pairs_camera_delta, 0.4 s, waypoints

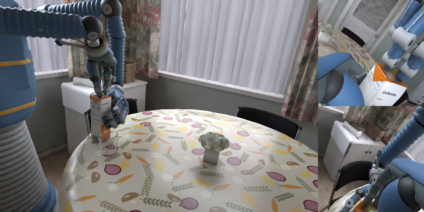R -268 -69 988, -6 92 39, 6 -38 92, 13, tips 21 55 197, 42 90 198, 11 99 199, -19 69 90. L -275 48 1028, -51 59 -63, -85 -21 49, 60, tips 27 -29 198, 37 -116 199, 8 -115 199, -22 -113 194. Camera 1282, 6 -94 -34

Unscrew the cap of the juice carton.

R: position x=+5 y=+2 z=+2 rotation rx=-0.1 ry=-16.5 rz=-5.6 grip=-13 thumb thumb_x=+3 thumb_y=+11 thumb_z=-3 index index_x=-1 index_y=-2 index_z=-1 middle middle_x=+0 middle_y=-8 middle_z=-3 ring ring_x=+0 ring_y=+0 ring_z=+0 | L: position x=-2 y=+3 z=+1 rotation rx=+0.2 ry=+0.3 rz=-0.1 grip=-15 thumb thumb_x=-2 thumb_y=-38 thumb_z=-9 index index_x=+0 index_y=+22 index_z=-5 middle middle_x=+0 middle_y=+9 middle_z=-2 ring ring_x=+0 ring_y=+4 ring_z=-1
